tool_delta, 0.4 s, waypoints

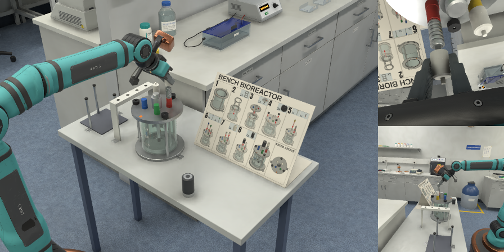R -97 776 1488, 41 78 48, -76 0 65, 23. Camera 1072, -1 55 84, 100 3 0

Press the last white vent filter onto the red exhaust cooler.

R504501506500500500477
